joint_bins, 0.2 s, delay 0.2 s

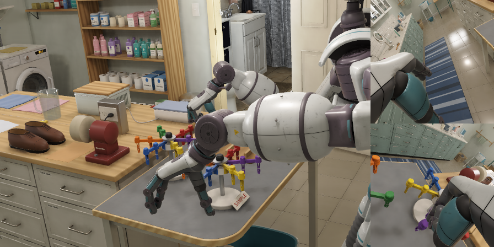R joints 33 30 -12 114 41 -89 2, 647 -224 214, 0 1 -100, 90 43 0, 0, tips 30 54 100, 26 60 154, 9 55 93. L joints 84 113 -80 123 84 -46 14, 423 600 336, 0 0 -100, -100 0 0, 119, tips 21 14 152, 30 -130 154, 6 -130 154. Torso joints 554. Base. Camera 2 1582 952, 35 -87 -35, -94 -33 -9

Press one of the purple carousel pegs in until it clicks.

125 128 128 126 127 132 126 0 128 128 128 128 128 128 128 128 128 128 128 128 128 128 128 129 255 128 128 128 128 128 128 128 128 128 128 128 128 128
